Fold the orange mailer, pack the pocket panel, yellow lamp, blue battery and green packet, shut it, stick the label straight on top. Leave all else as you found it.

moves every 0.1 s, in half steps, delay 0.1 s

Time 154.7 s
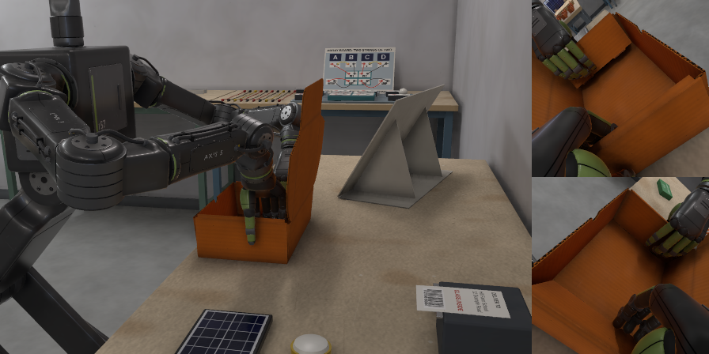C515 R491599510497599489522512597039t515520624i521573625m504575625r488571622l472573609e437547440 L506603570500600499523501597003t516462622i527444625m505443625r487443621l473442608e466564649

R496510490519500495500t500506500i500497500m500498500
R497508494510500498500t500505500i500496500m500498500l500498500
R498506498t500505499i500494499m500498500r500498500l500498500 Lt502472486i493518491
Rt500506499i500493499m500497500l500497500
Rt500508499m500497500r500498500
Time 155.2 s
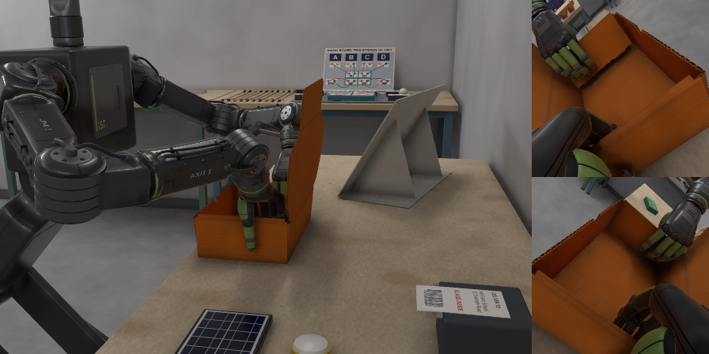C515 R491601509500600501523499597032t515524624i521570625m504572624r488569622l472570609e431550436 L506603570500600499523501597003t516462622i525444625m505443625r487443621l473442608e466564649

Rt500509499m500497500r500498499
Rt500511498i499493499m500497500r500497499l501499500 Li495520491l501500500
Rt501512497i499491498m500496499l501498500
Rt501513497i500490498m500496499r500498500
Rt501514497i500490498m500496499l500498500 Li493520490
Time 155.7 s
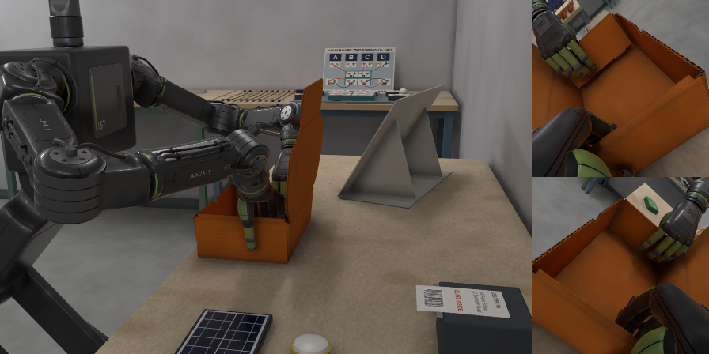C515 R491601509500600500523500597028t515526624i521568625m504569625r488567621l473567609e431550436 L506603570500600499523501597003t516462622i527444625m505443625r487443621l474442609e466564649

Rt501515496i500490498m500496499r500498500
Rt501517496i499489498m500496499r500497499
Rt501518495m500496499l500499500
hold
hold
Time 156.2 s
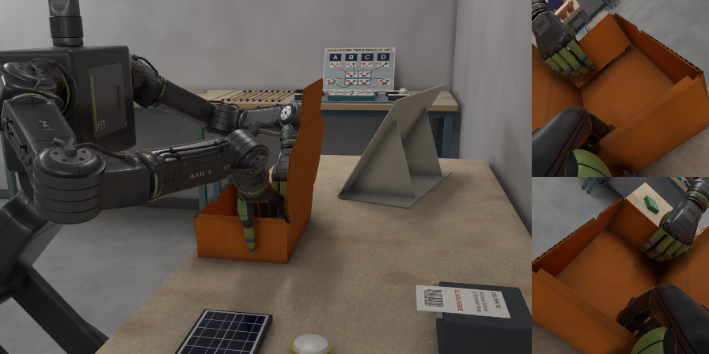C515 R490601509500600500523500597025t515527624i521567625m504567624r488566621l473565609e431550436 L505603570500600499523501597003t515462622i523444625m504443625r487443621l474442609e466564649

L498508502t503477490i497517492m500505498
Lt501491497i498506498m500502499r500501499
L498506502t500501500i500499500m500499500r500499500l500499500
L498496502t500503500i501497500m500497500r500497500l500497500
L498458502t500504500i501495500m500495500r500495500l500495500
L498414500t500514501i500485500m500486500r500490500l499487501
L498392500t500517501i499486500m500488500r500489501l499487501
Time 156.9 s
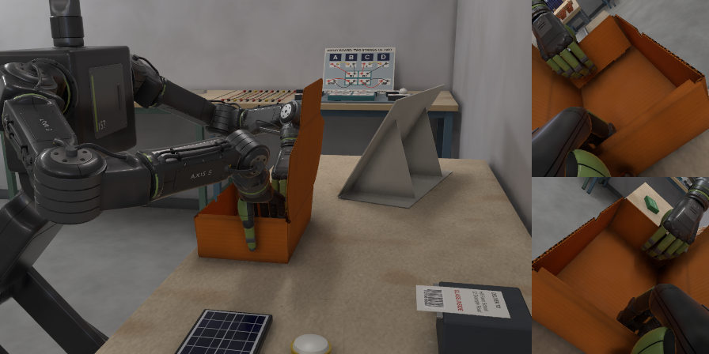C515 R491601509499600500523500597024t515528623i520566625m504567624r488566621l473565609e431550436 L505600570500600500524500597011t515466623i523440625m504440625r487439621l474439609e467563649

Rt501515496i500489497m500496499 L493396495t500510501i498491500r500491501
L473422470495500495500
L452454443490500487500i499500500r501498500l500498500
L440480427487500484500
L434494419487502482500
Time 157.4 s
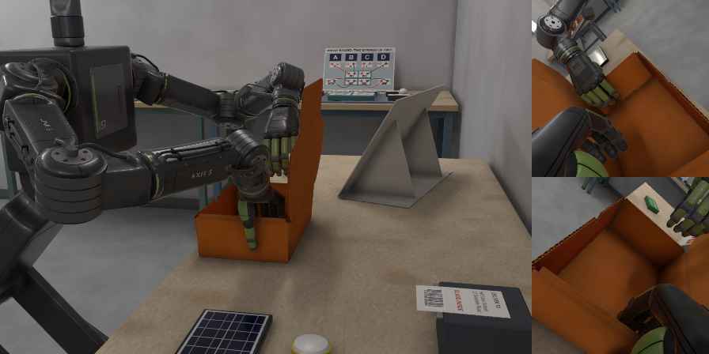C515 R491601509500600500523500597023t515529623i521566625m504567625r488565621l473565609e431550436 L501578564505600496523502597036t515479624i521427625m504428625r487428622l473426610e471556648

L432498416485502482500
L432500418485502482500
L432500420485502480500
L437500425485502482500
L460500454490500489500
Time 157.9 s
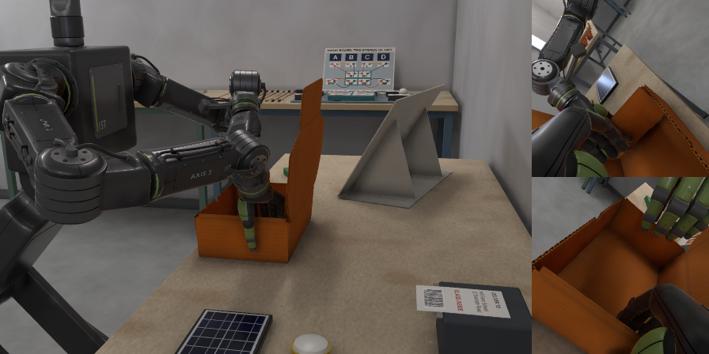C515 R491601509500600500523500597023t515529623i521566625m504567625r488565621l473565609e431550436 L483577541522596484526511596036t515479624i521427625m504428625r488427622l473425610e472563639

hold
Rt501515496i500487496m500494498r500499500l500498500 L498498500
hold
hold
Lt515492501i501489501m500495502r500499500
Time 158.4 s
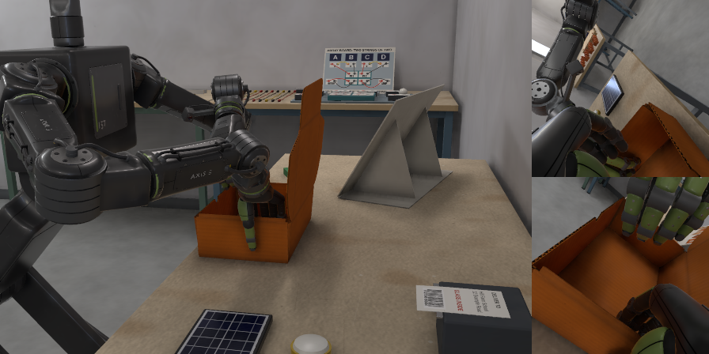C515 R491601509500600500523500597022t515529623i521566625m504566624r488565621l472563609e431550436 L479577534527594480526513596036t515479624i521427625m504428625r488427622l473425610e473565635

Lt539475493i502467497m499475504r499488501l498496499
Lt550455478i504445484m500453499r498470500l495485498
Lt536442462i504448475m500439485r496442485l490467489
Lt502440455i503468480m501452480r496444477l490464482
Lt491461469i501487489r497464478l493471480
